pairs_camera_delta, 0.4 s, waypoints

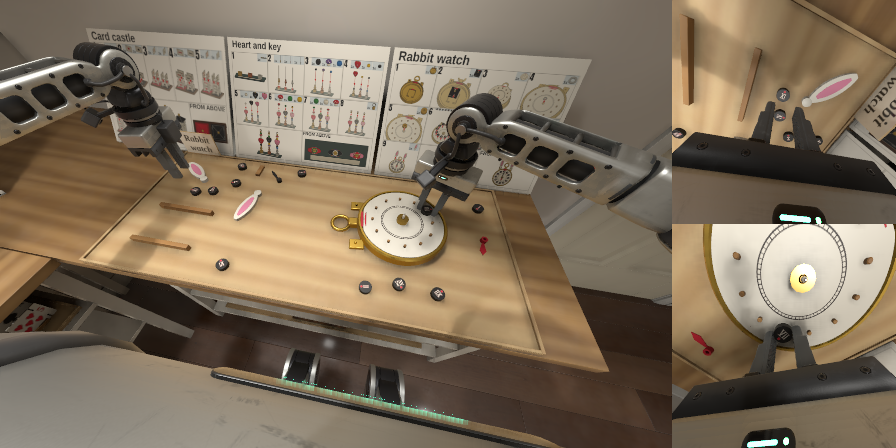R 214 -39 517, -1 59 80, -81 -47 34, 24. L -375 -133 536, 0 60 80, 4 -80 60, 26. Base. Head 10 53. Camera 439, 0 -60 -80

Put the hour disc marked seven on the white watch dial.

R: position x=+0 y=+1 z=+1 rotation rx=-0.6 ry=+0.4 rz=-0.3 grip=+11 | L: position x=+0 y=+0 z=+0 rotation rx=+0.0 ry=+0.5 rz=+0.6 | base forward=+0 left=+0 turn_left=+0.0
